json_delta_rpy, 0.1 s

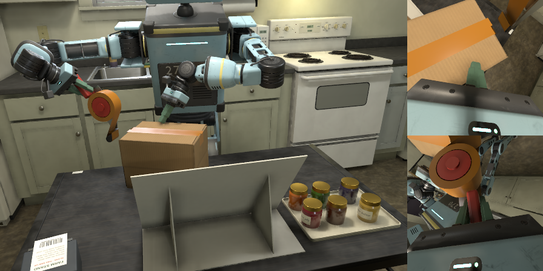R 342 -377 1079, -49 63 -60, -22 -76 -61, 22. L 357 -112 959, 34 -53 -78, -85 -53 -1, 0. Base. Camera 1488 -23 1362, -92 5 -39, 7 100 -3

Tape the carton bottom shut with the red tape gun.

{"right": {"position": {"x": 8.7, "y": -3.8, "z": -11.1}, "rotation": {"roll": -2.5, "pitch": -5.8, "yaw": 0.1}, "grip": 0.00}}
